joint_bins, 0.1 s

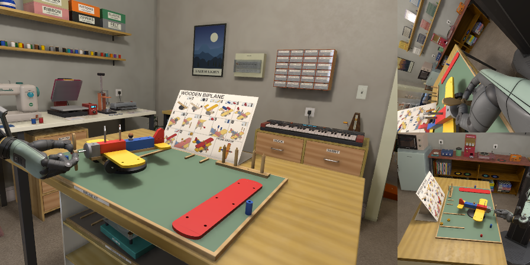R joints -4 0 84 -68 -109 -144, 399 -226 88, 27 -96 -4, -85 -22 -47, 3, tips 22 39 128, 24 70 130, 8 53 76, -13 52 67. Torso joints 755. Base. Camera -401 -254 332, 89 -41 -22, -41 -91 5

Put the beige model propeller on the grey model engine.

128 128 128 128 128 128 0 128 128 128 128 128 128 128 128 128 128 128 128 128 128 128 128
